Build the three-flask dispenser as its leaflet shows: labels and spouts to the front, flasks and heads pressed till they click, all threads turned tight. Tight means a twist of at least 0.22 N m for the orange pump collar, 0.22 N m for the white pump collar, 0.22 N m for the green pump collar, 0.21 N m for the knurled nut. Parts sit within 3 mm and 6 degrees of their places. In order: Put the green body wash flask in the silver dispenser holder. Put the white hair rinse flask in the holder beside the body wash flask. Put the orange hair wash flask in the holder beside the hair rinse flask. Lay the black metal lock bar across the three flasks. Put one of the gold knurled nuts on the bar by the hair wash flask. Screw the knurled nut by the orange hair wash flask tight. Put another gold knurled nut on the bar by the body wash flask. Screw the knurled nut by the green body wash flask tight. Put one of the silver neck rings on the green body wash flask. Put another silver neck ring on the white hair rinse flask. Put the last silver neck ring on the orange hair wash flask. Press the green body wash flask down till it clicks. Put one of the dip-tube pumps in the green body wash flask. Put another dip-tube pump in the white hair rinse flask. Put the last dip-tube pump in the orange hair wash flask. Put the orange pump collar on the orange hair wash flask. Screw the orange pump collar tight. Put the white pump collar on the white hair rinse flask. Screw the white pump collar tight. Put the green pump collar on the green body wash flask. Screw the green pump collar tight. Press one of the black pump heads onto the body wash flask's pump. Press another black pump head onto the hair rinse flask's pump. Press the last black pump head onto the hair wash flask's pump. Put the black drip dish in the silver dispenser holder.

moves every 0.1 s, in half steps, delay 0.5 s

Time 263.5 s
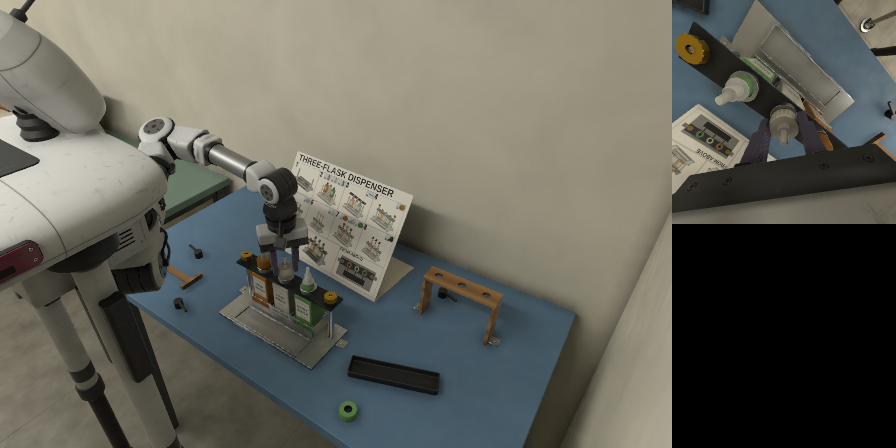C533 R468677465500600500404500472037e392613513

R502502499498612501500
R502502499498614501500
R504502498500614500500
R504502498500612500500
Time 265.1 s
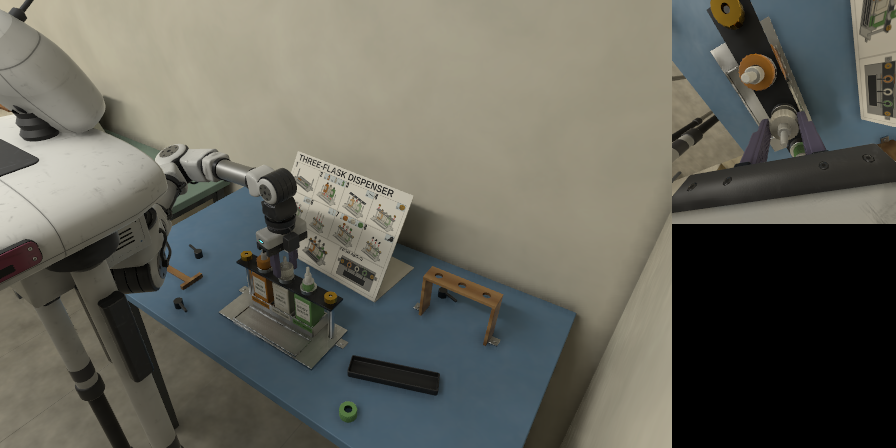C533 R467677465500600501580499560037e396632518

R501502497499614503500
R501502497498614501500e504500498
R501502497499614503500e502490499
R501502497499612503500
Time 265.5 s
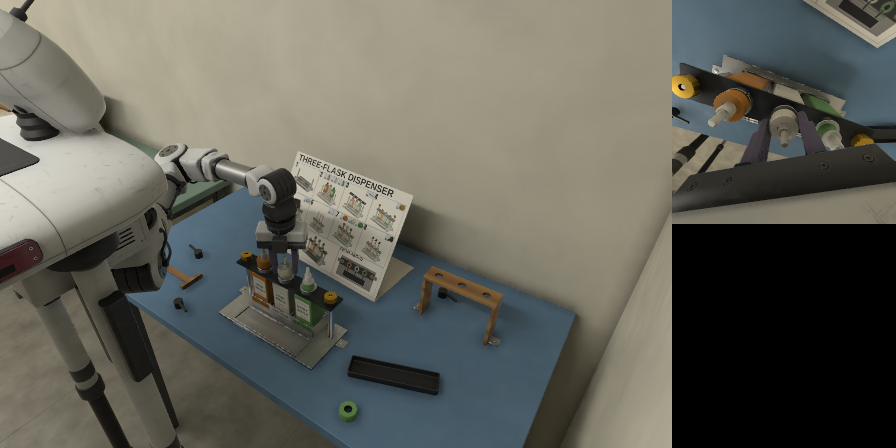C533 R468677465501600500599499486037e396632518

R501502497498610501500
R501502497498600501500
R501502497500582500510
R501502497500542500508
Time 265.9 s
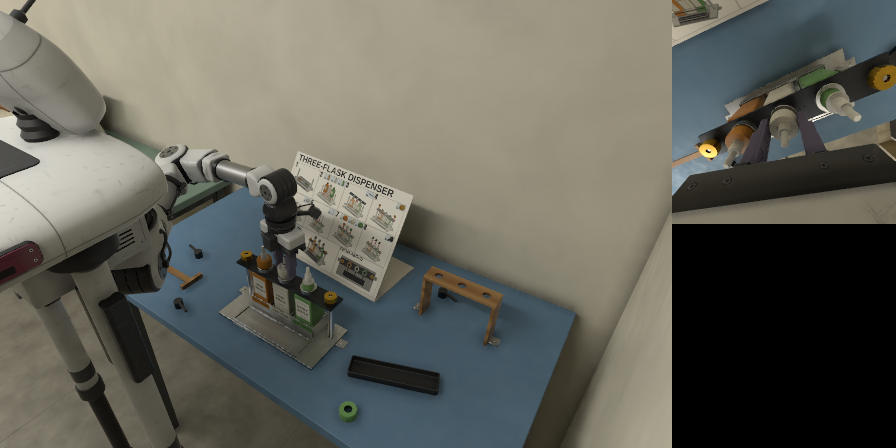C533 R468677465501600500567500426037e396633518

R501500497498500501500
R502500499500458500500
R500500500500430500500
R498500501500408500500
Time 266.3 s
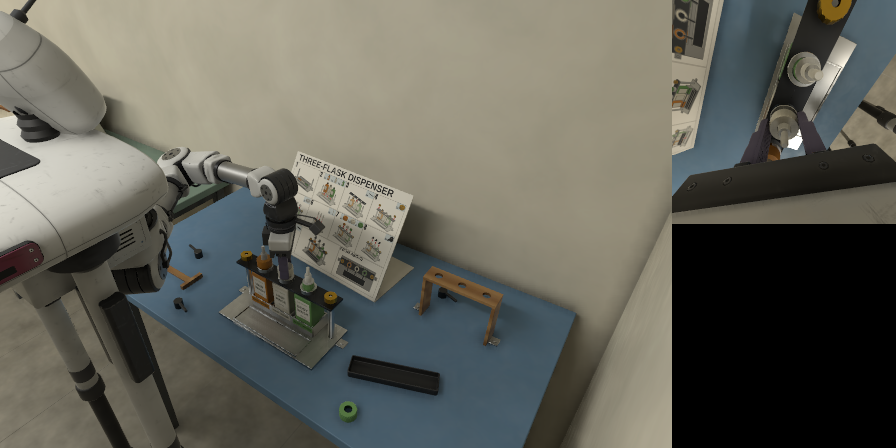C533 R468678465500600500489500401037e397635518

R498500501500396500500
R500500500502390499500
R500500500502388499500
R500500500500388500500
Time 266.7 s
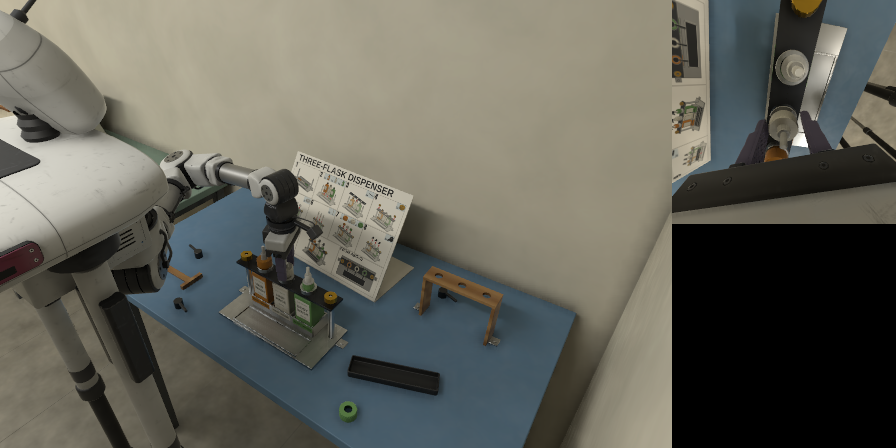C533 R468678464500600500483500402045e398636518

R500500500499388498500
R500500500499388498500
R500500500500388500500e489446485
R500498500500388500500
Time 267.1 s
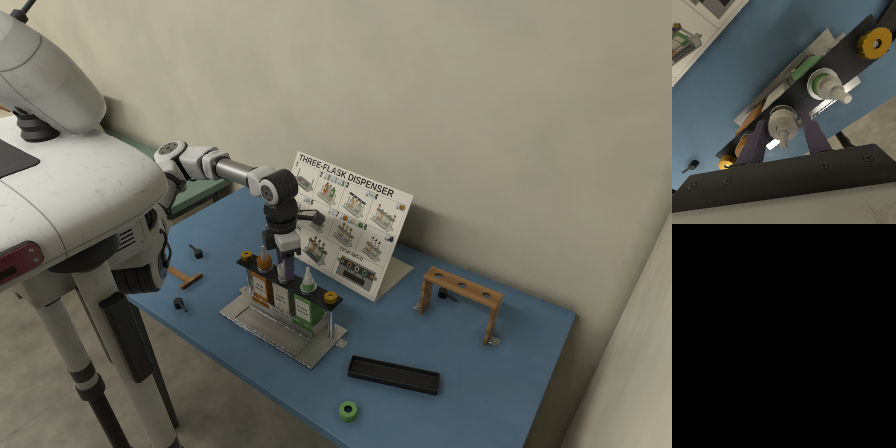C533 R468678465500600500541500409045e396629517

R500498500502388499500e492460488
R500500500502388499500e497494499
R500500500500388500500e500500500
R500500500500388500500e500510504
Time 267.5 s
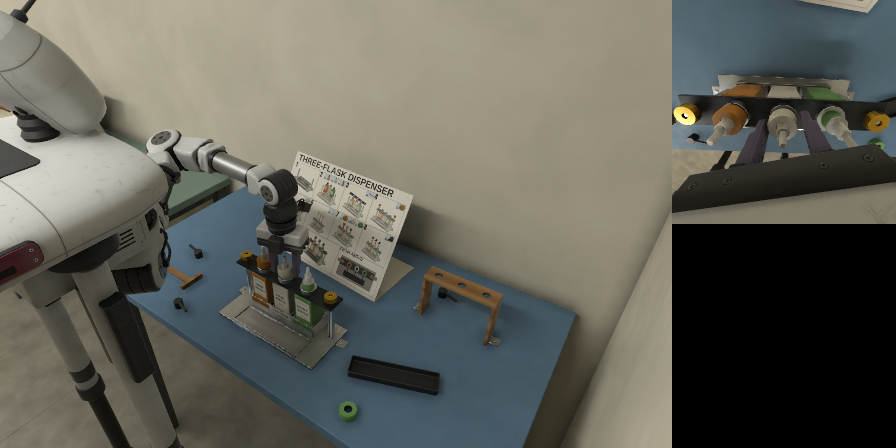C533 R468678465500600500597500475045e393621515

R500500500500390500500
R500500500502390499500e501504502
R500500500502388499500e499494498
R500500500502388499500e502512505
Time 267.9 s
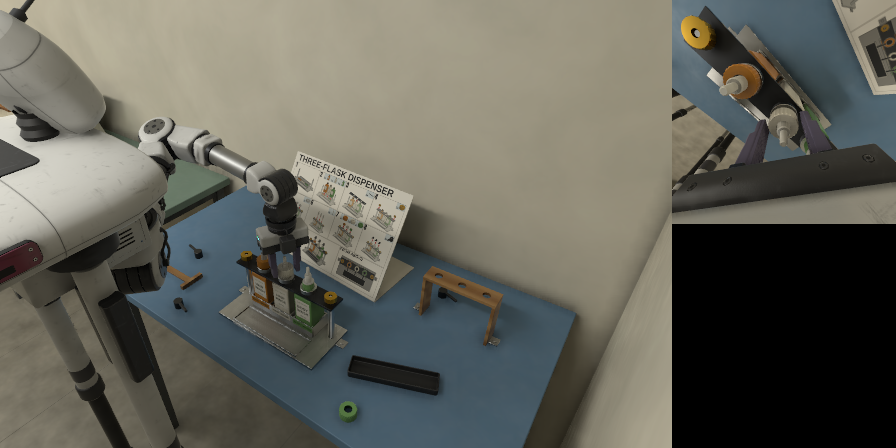C533 R468678464500600500586500551045e392613513

R500500500500388500500e500498500
R500500500500388500500e500502500
R500500500502388499500e499496498
R500500500502388499500e501506502
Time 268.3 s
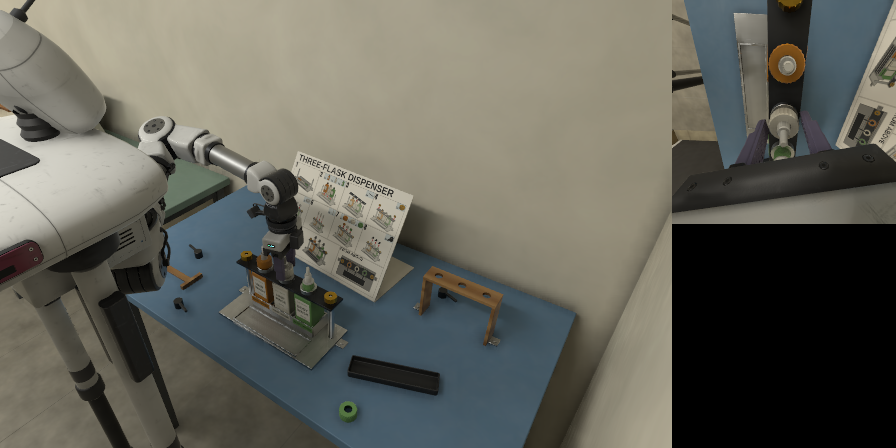C533 R468677465500600500525500597045e392613513

R500500500502390499495e501502502
R500500500500402500500
R500500500500418500500e498490496
R500500500500450500500
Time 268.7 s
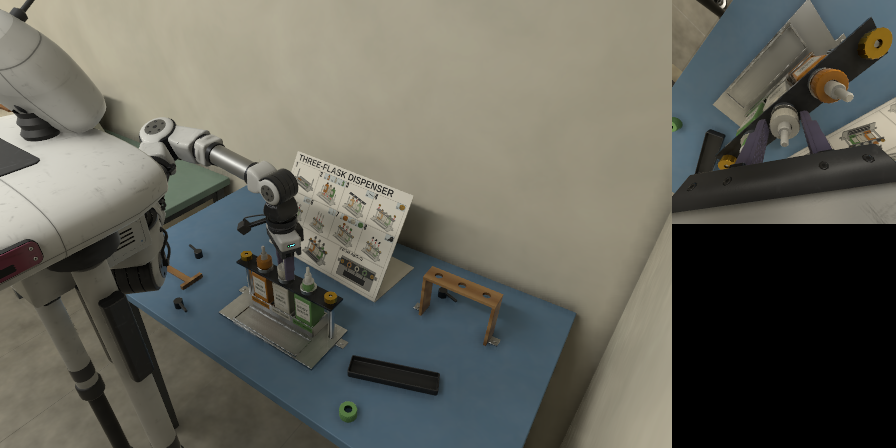C533 R468678465500600500449500586045e393613513

R500500500500480500495e502508504
hold
R502498499500500500495
hold
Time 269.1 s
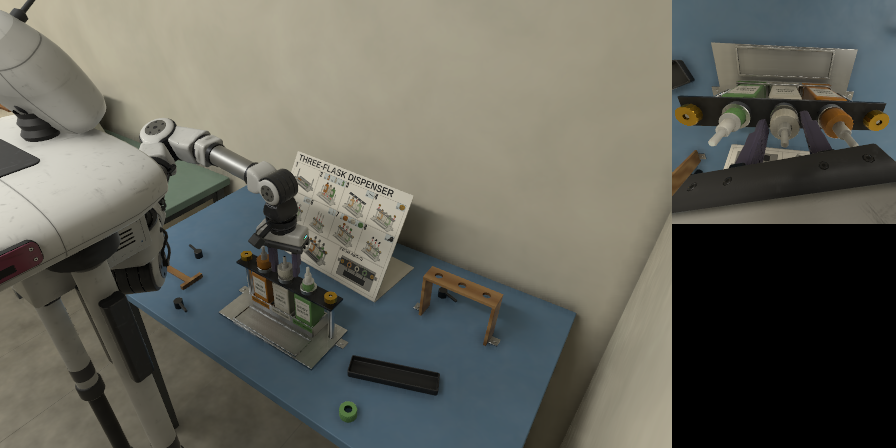C533 R468678465500600500404500528045e393613513

hold
R502498499500510500500
R502498499500524500500
R502500499500548500500
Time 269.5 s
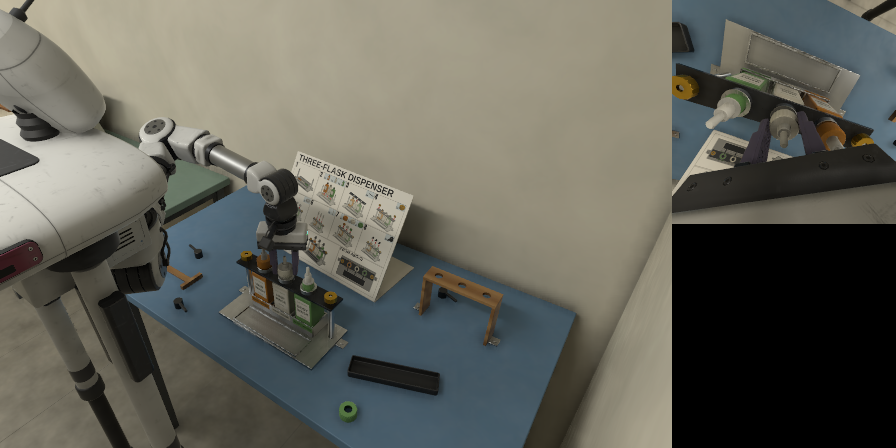C533 R468678465500600500400500506037e393613513

R502500499500572500500
R503500501500594500500
R503500501500608500500e508548514
R502500499498612501500
R504500498498614501500
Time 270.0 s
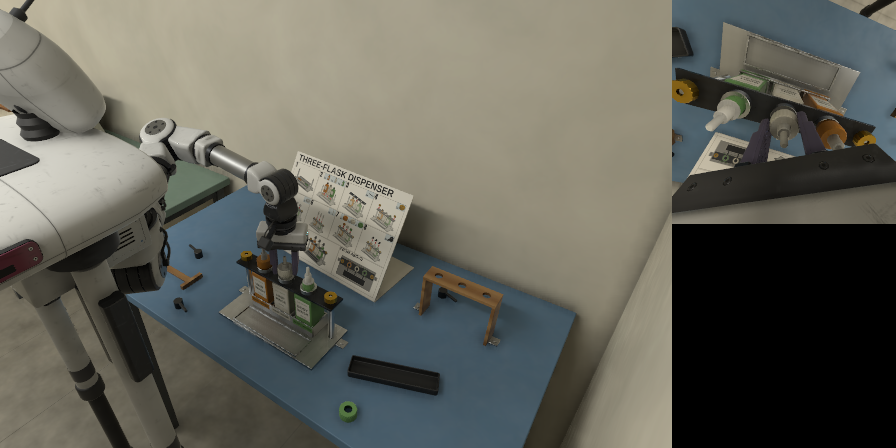C533 R468678465499600500400499509037e393614513

R504500498498614501500
R504500498499614498500
R504500498497614499500e511546506
R504500498498614501505e506522504
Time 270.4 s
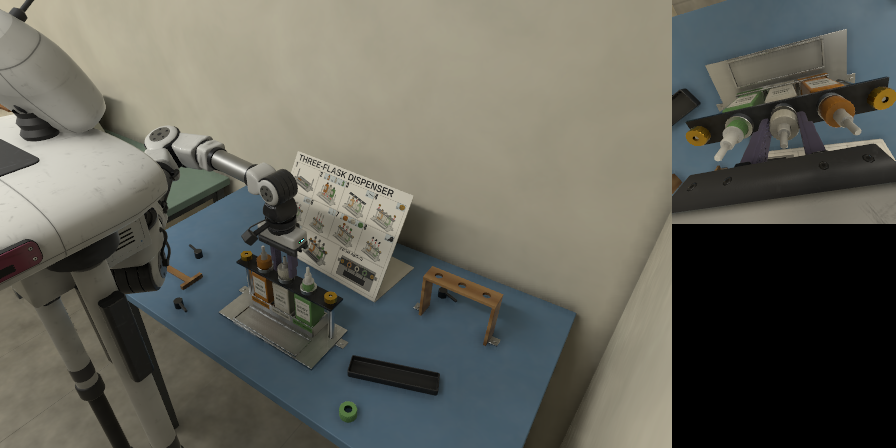C533 R468678465500600501419499558037e394621515

R504500498498614501500e503504501
R504498498497614499500
R503500497497614499500e497496499
R503498497497614499500e499494498
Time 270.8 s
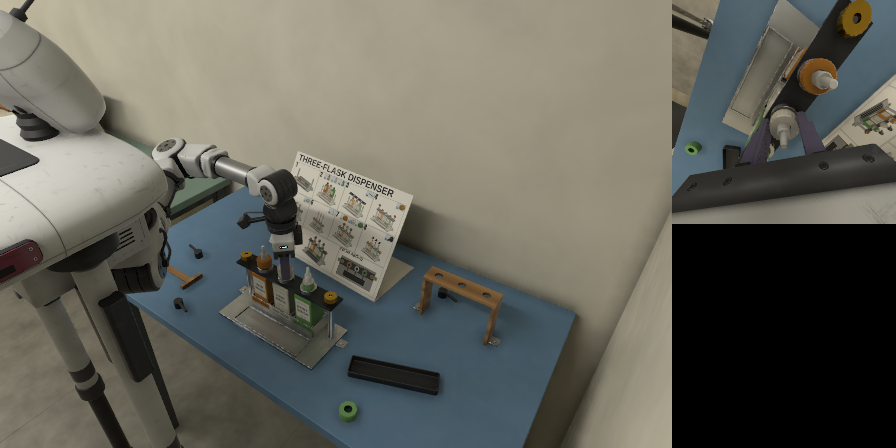C533 R467678465500600501484499599037e396629517

R503498497498614501500
R503500497498614501500e503504501
R503500497498614501500e502496499
R503500497498614501500e501504502
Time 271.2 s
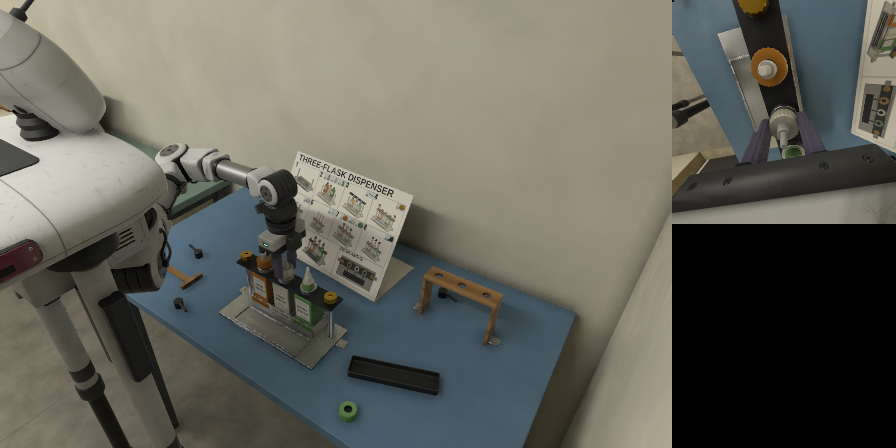C533 R468678465500600501566500575036e396633518

R501500497496616502500e501494497
R501500497497616503500
R501500497499614503500e507510501
R501500497499614503500e504496500
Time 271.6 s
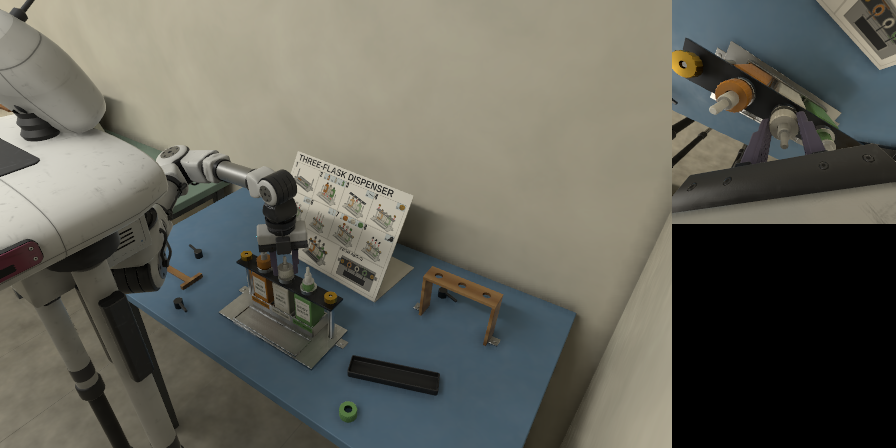C533 R468678465500600501599500516036e396633518

R501500497499614503500
R501500497501612502500
R501498497500600500500
R501498497500582500510
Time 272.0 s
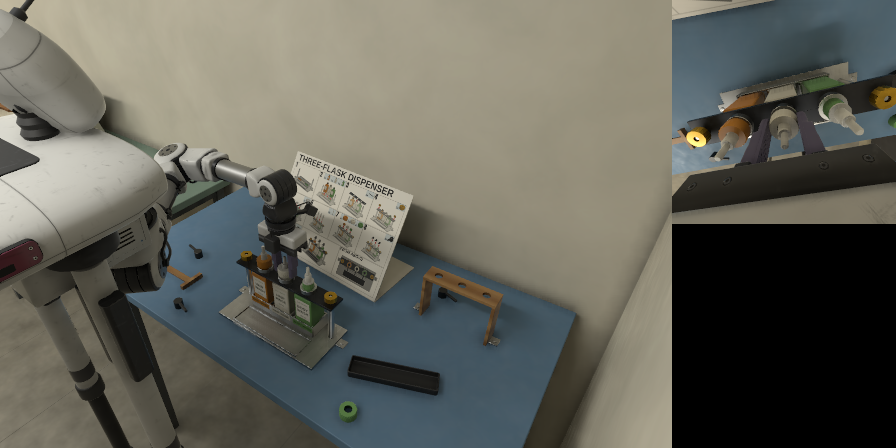C533 R468678465501600500574500433036e396632518

hold
R501498497500502500500
R501498497500460500500
R502500499500430500500
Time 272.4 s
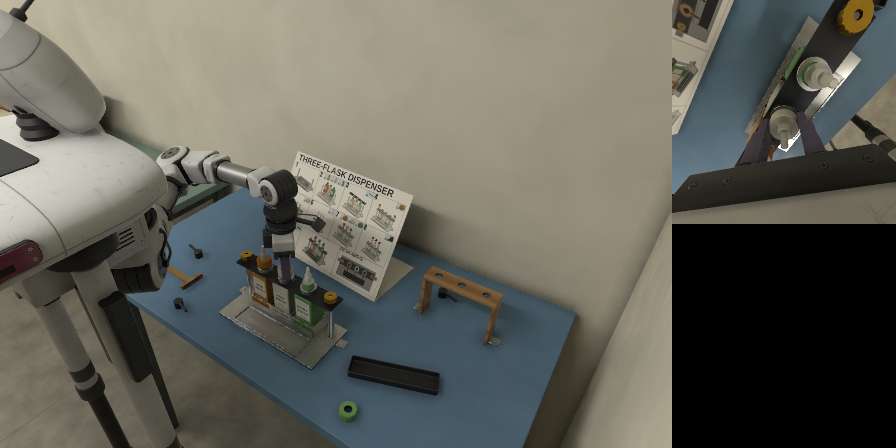C533 R468678465500600500515500401036e397635518

R501500502500406500500
R501500502500394500500
R500500500500388500500
R497500499500388500500e487452490
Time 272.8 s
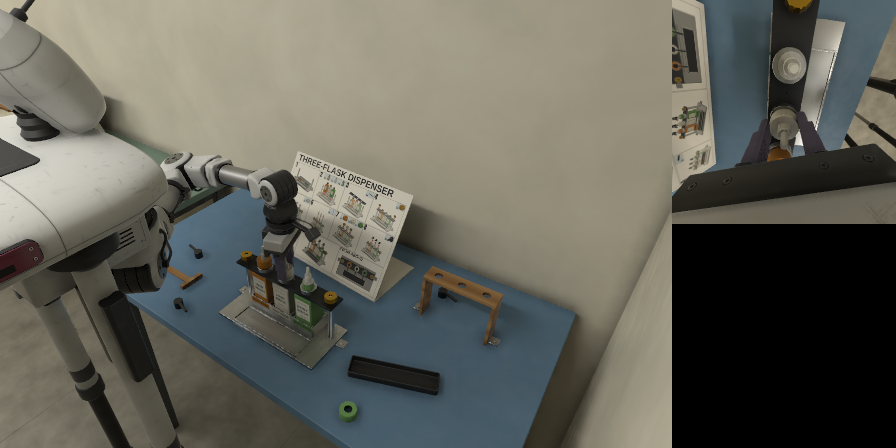C533 R468678465500600500473500404042e398638518

R498500501502388499500
R500500500502386499500
R500500500500386500500
R500500500500388500500
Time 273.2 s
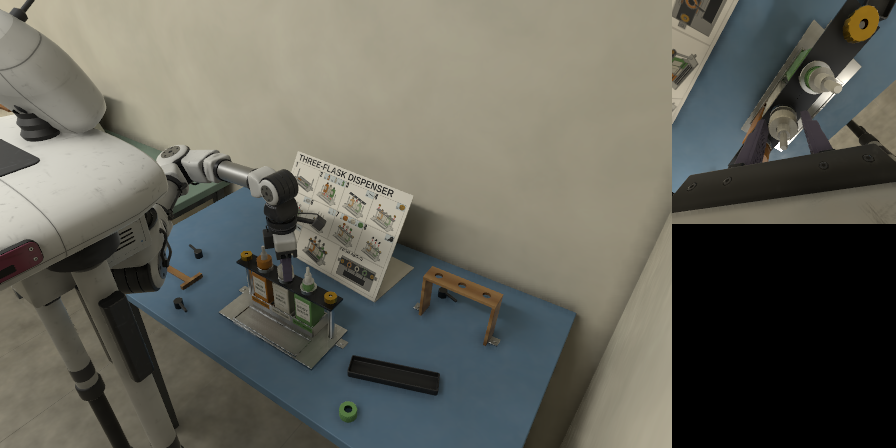C533 R468678465500600500532500405046e397632518

R500500500500388500500
R500500500500388500500
R500500500501386497500e494486496
R500498500501386497500e497498499
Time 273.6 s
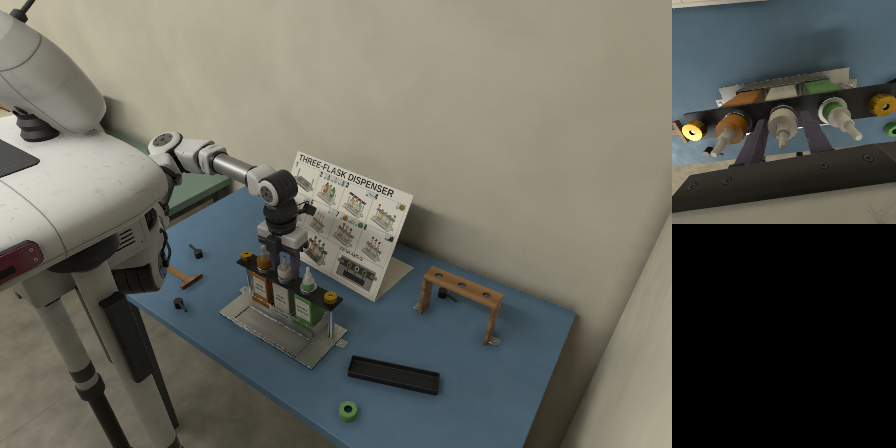C533 R468678465500600500585500448046e394622516

R500500500500388500500e502512504
R501500502500388500500e499496498
R500500500500388500500e500502500
R500500500502388499500e500498500
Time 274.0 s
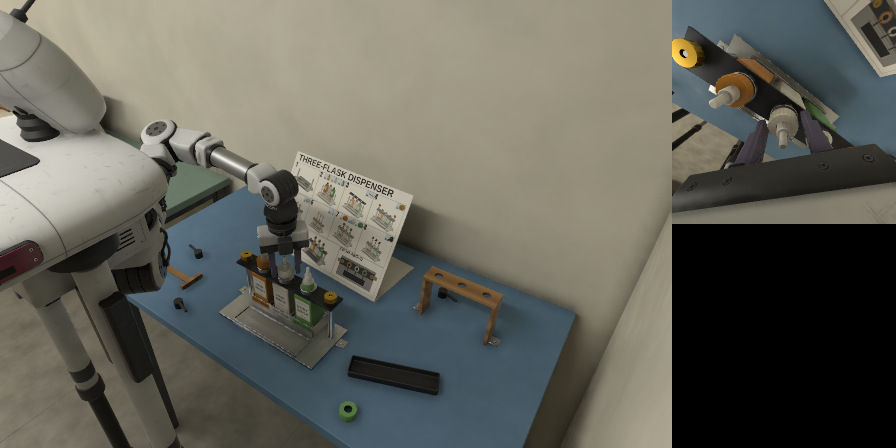C533 R468678465500600500594500534046e393613513

R500500500502388499500e501494497
R500500500502386499500e502498499
R500500500500386500500e500500500
R500500500500388500500e502510504
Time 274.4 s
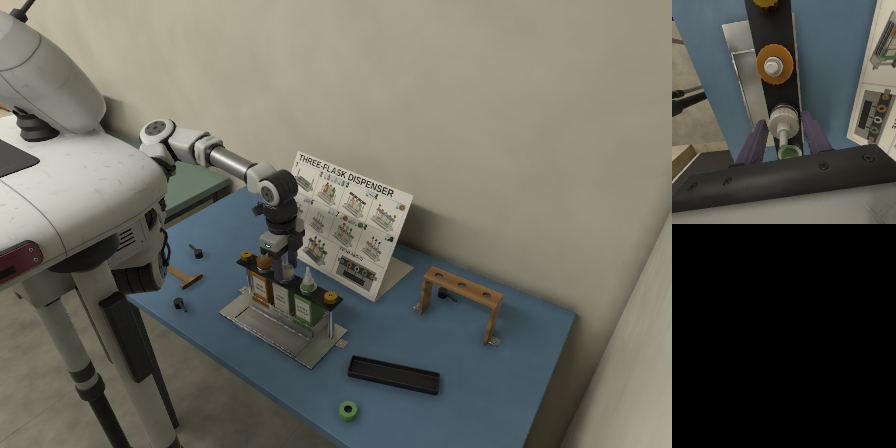C533 R468678465500600500542500591046e392614513

R500500500500388500500e499494498
R499500498502390499495e503502501
R500500500502400499500e502498499
R500500500500418500500
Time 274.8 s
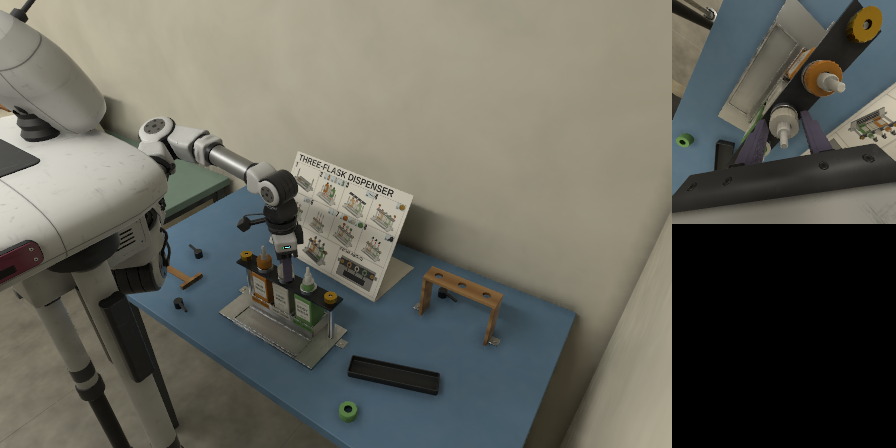C533 R468678465500600501464500593046e392613513

R500500500500450500500
R500500500500480500500
R500500500
hold
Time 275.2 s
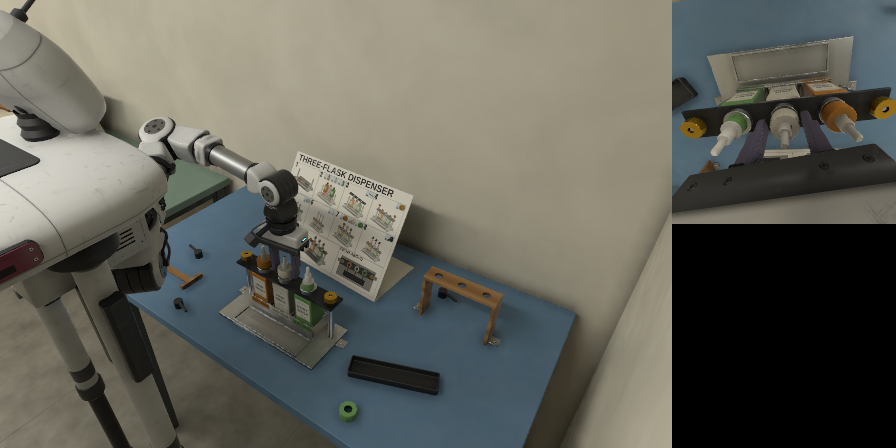C533 R468678465500600500409500541046e393613513

hold
R500500500500500500495
hold
R502500499500500500495
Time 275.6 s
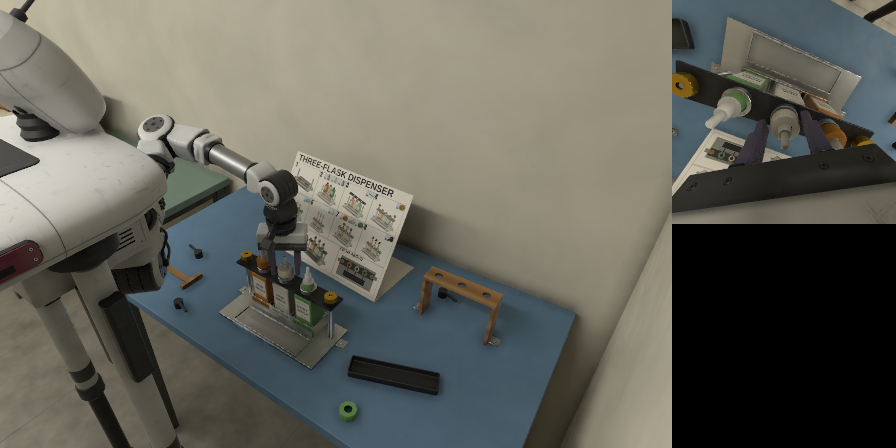C533 R468678464500600500400500503046e392611512

hold
hold
R502500499500508500500
R502500499500522500500
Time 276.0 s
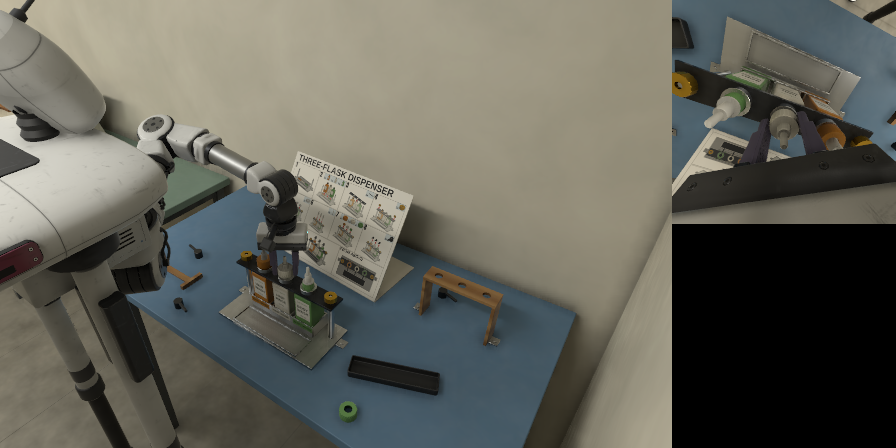C533 R468678465500600500400500503038e392611512

R502500499500548500500
R502500499500572500500e506536513
R502500499500594500500
R502500499498608501500
R502500499498614501500
R502500499498614501500
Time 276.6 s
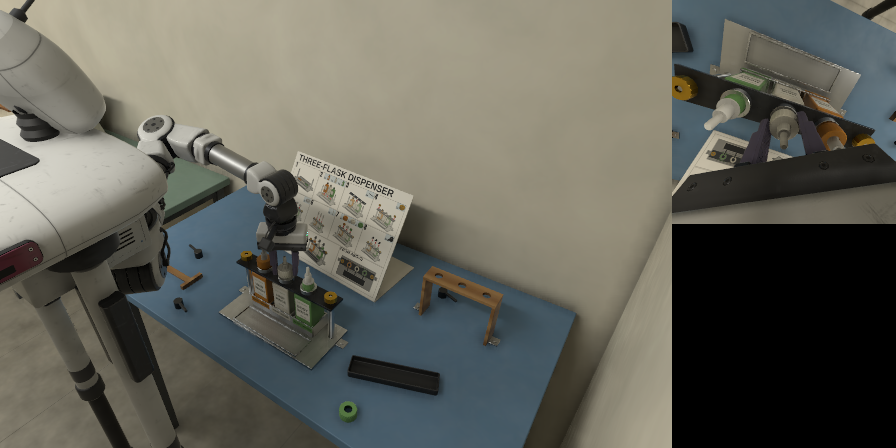C533 R468678465500600500400500509037e392612513

R504500498500614500500
R504500498500614500500e513544510
R504500498498614501500
R504500498498614501500
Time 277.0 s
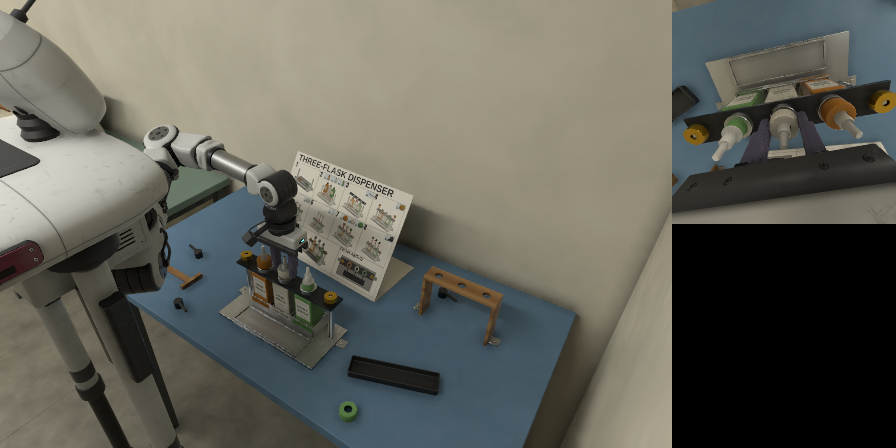C533 R468678465500600500423500564037e393619515

R504500498498614501500e506520504
R504500498497614499500e500506500
R503500497497614499500
R503500497498614501500e503506501
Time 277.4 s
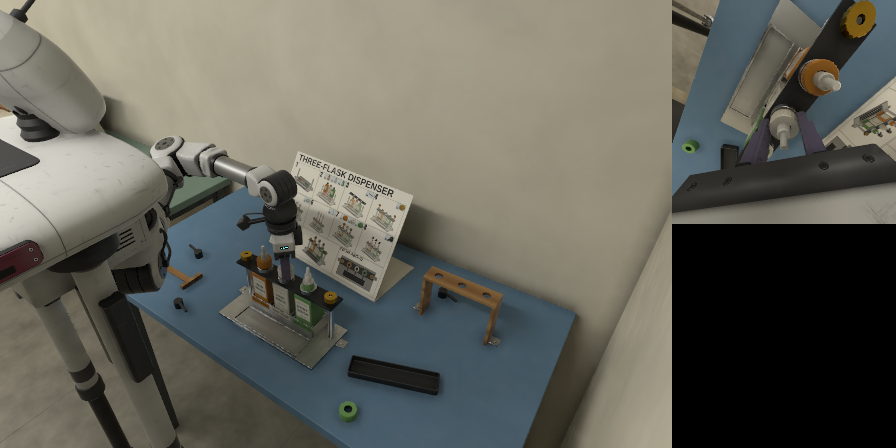C533 R467678465500600501491499600037e395628517

R503500497498614501500e502496499
R503500497498614501500
R503500497496616502500e500496500
R503500497497616503500e503496501
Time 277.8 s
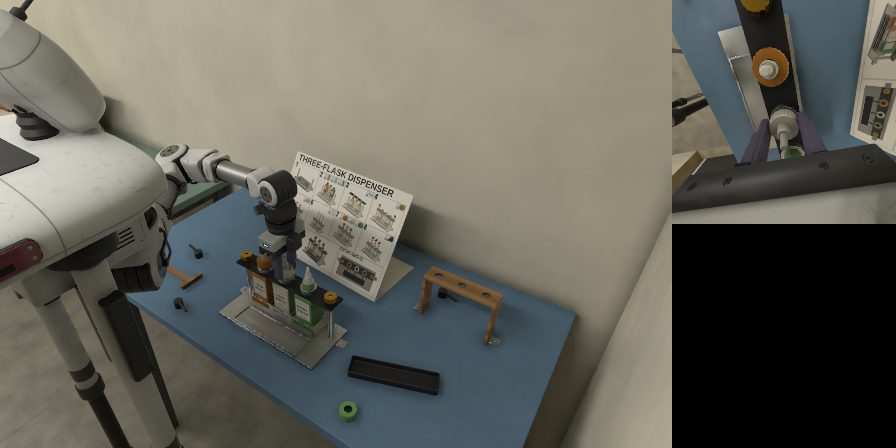C533 R467678465500600501564499577037e396632518

R503500497499614503500
R501500497498614501500e504498498
R501500497498614501500e502494499
R501500497498614501500
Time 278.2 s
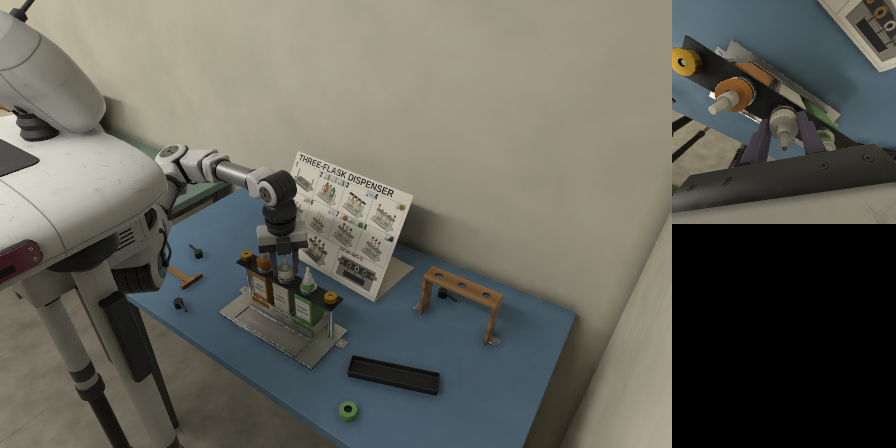C533 R468678465501600501600499508037e396633518

R501500497498614501500e502498499
R501500497498612501500e501488497
R501500497500600500500
R501500497500582500510
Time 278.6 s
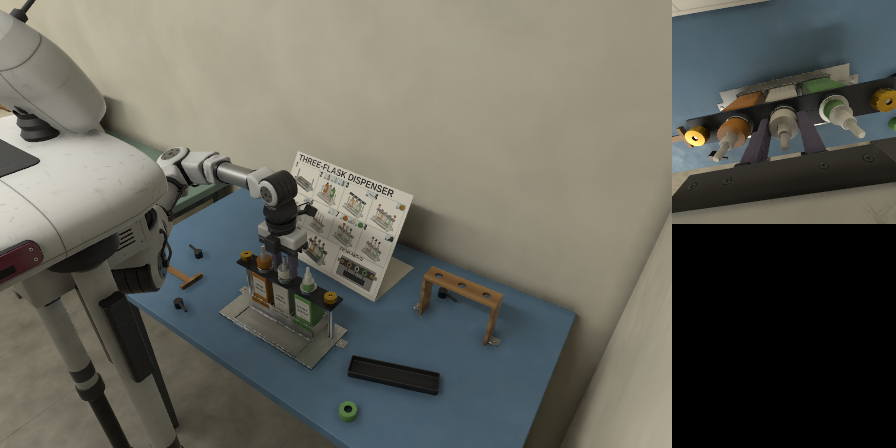C533 R468679465500600500576500435037e396634518

R501500497498542501508
R501500497500500500500
R501500497500458500500
R501500497500430500500
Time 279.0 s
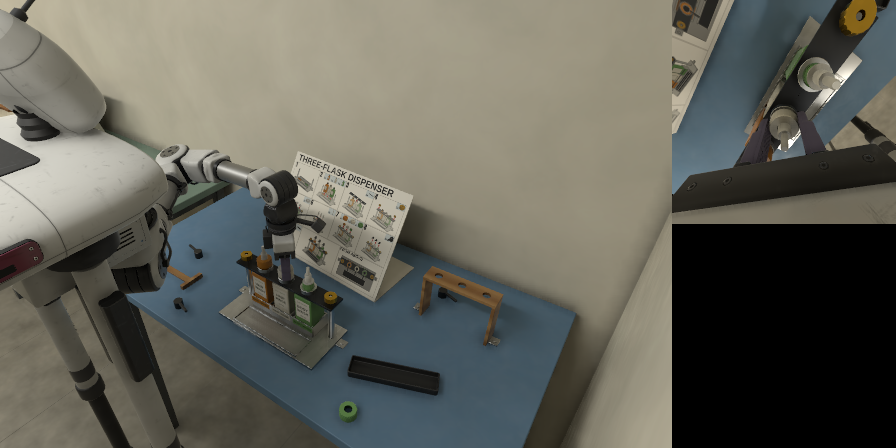C533 R468679465500600500516500401037e396632518

R500500500500406500500
R499500503500392500500
R500498500500386500500
R500498500500384500500
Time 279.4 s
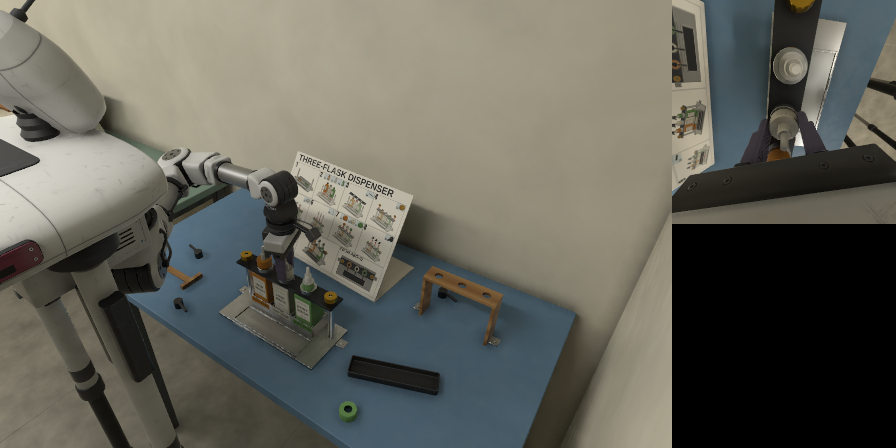C533 R468679465500600500474500403037e397635518

R500500500500384500500
R500500500500384500500
R500500500502386499500
R500500500502386499500
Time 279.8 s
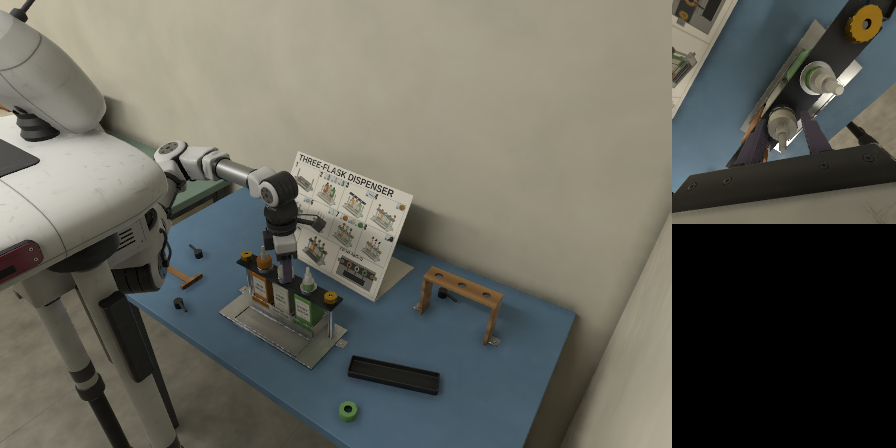C533 R468679464500600500534500406045e396629517

R498500501500386500500
R500500500499384498500e494490496
R500500500502384499500
R500500500502386499500e502510504
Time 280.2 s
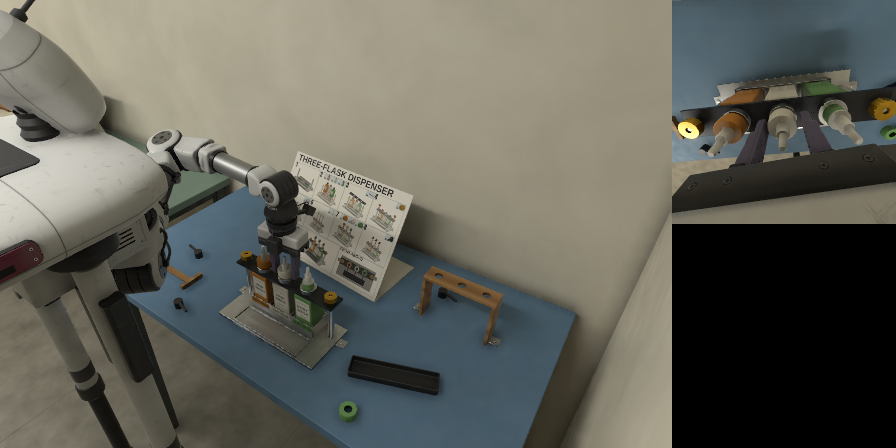C533 R468679464500600500592500460045e394621515

R500500500502386499500
R500500500499384498500e500514504
R501500502500384500500e500500500
R500500500500384500500e501506502
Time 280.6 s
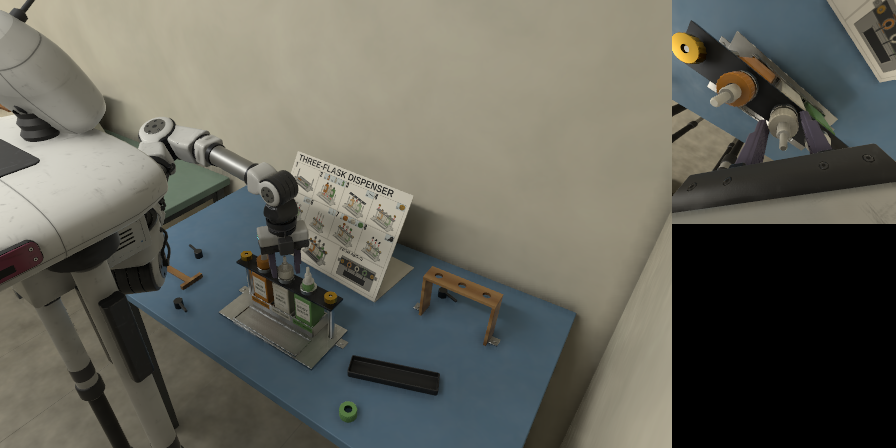C533 R468679465500600500592500539045e392613513

R500500500502386499500e501496497
R499500498502386499500e501492497
R500500500502384499500e503502501
R500500500500384500500e502500499
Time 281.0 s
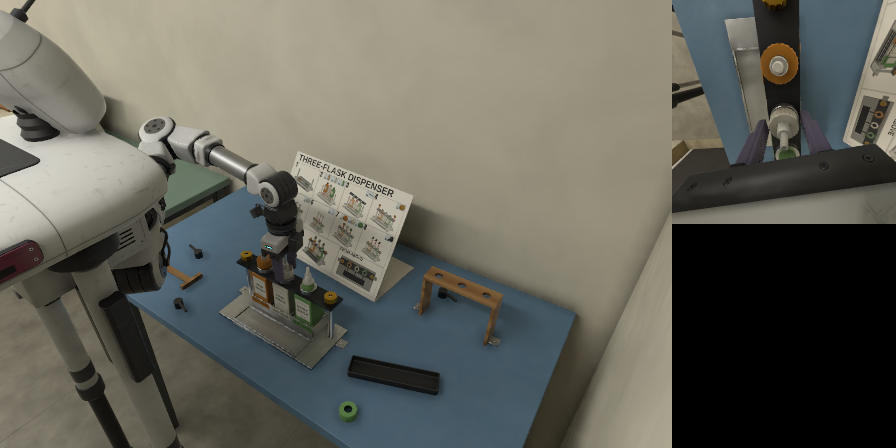C533 R468679465500600500535500593045e392613513

R500500500500386500500e501506502
R500500500500388500495e498490496
R500500500502398499500e502500499
R500500500502416499500e503508503
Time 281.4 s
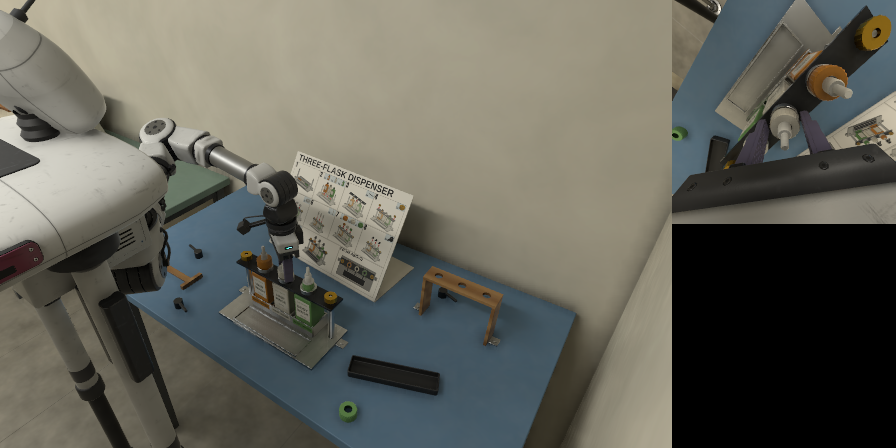C533 R468679465500600500457500590045e392613513

R500500500500450500495
hold
R501500502500496500495
R501500502500500500500
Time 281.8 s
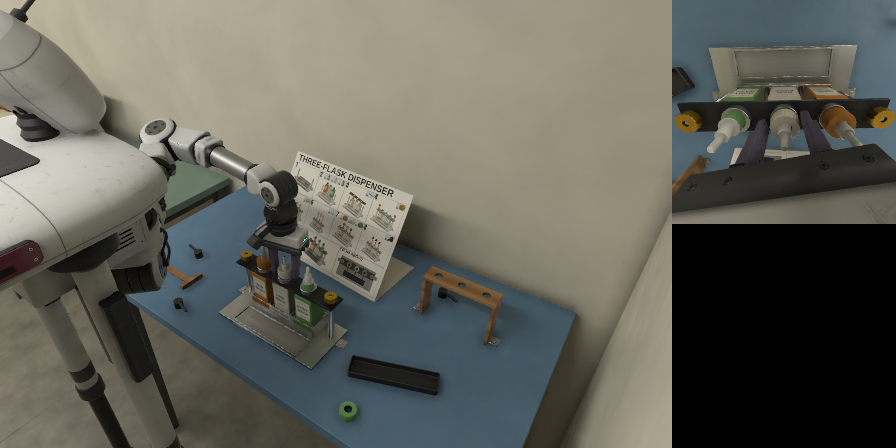C533 R468679464500600500405500531045e393613513

hold
hold
R502500499500510500500
R502500499500522500500
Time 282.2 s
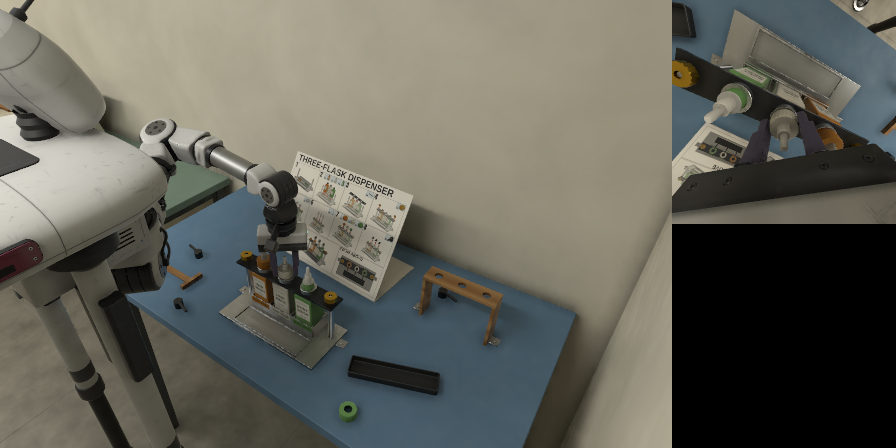C533 R468679464500600500400500492038e393614513

R503500501500548500500
R503500501500572500500
R503500501500596500500e508542512
R503500501500610500500
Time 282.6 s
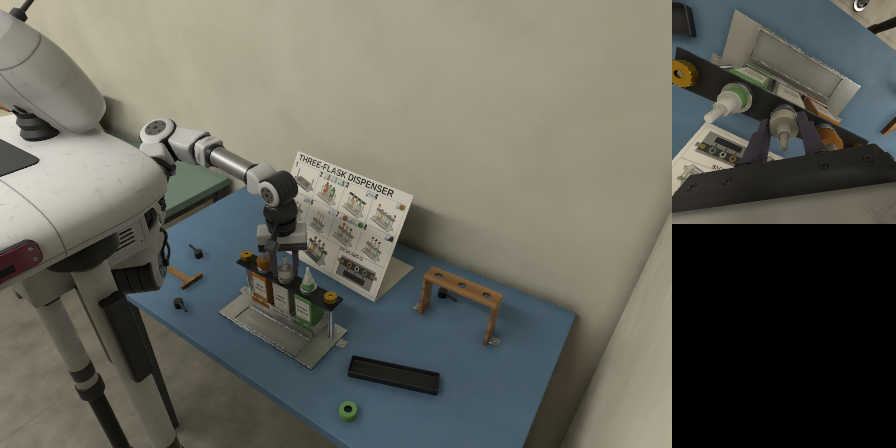C533 R468679464500600500400500492037e393614513

R503500501498616501500
R504500500498616501500
R504500500500618500500e513546510
R504500500499618498500
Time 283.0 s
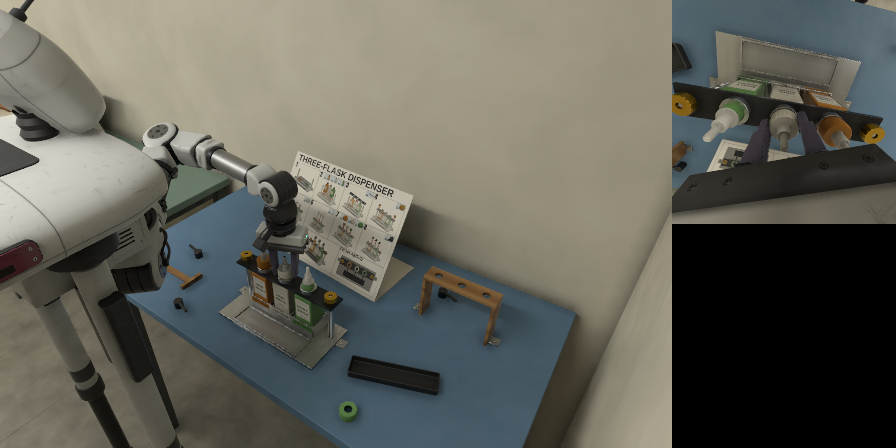C533 R468679465500600500404500529037e393617514

R504500498499618498500
R504500498497618499500e504514500
R505500498498618501500e504502500
R505500498498618501500
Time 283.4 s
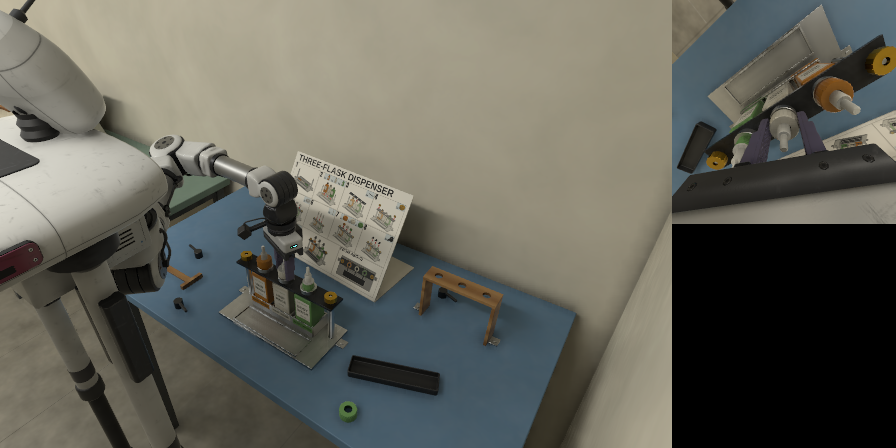C533 R467679465499600500454500589037e395626517

R505500498498618501500e504504500
R505500496497618499500e497494499
R503500497497618499500
R503500497496618502500e503506501
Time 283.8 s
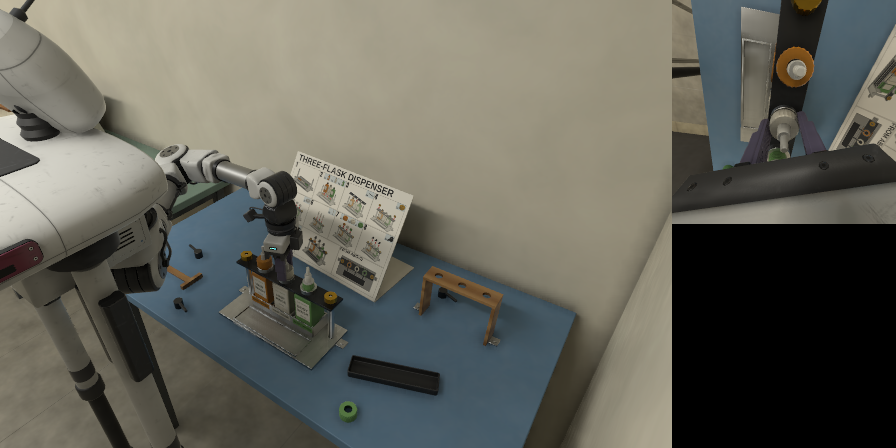C533 R467679465500600501534499594037e396632518

R503500497498618501500e504496498
R502500495498616501500
R502500495498618501500e502494499
R502498495498618501500
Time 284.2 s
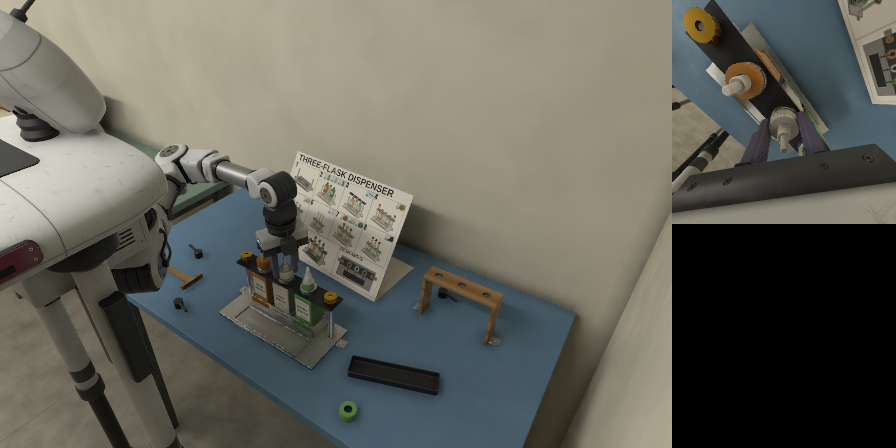C533 R467679465500600501591499540037e396632518

R500498496498618501500e505512502
R500500500500482500500e499494498
hold
hold
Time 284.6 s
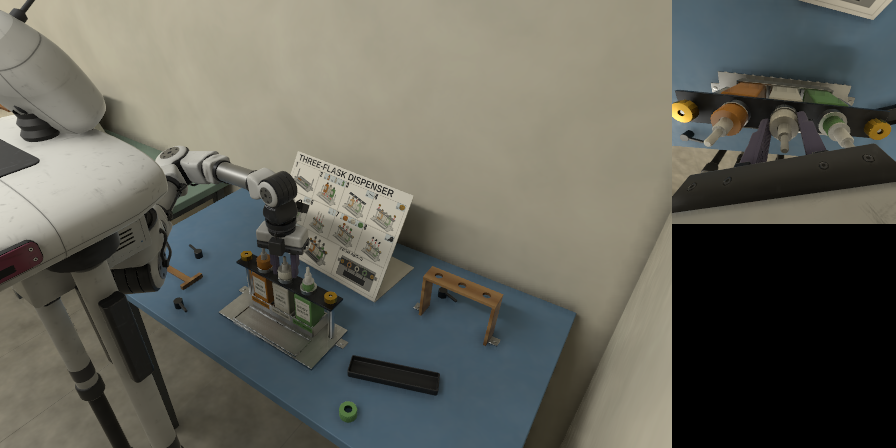C533 R468679465500600500592500462037e396634518

hold
hold
R503500501502508499504
R503500501502516499500
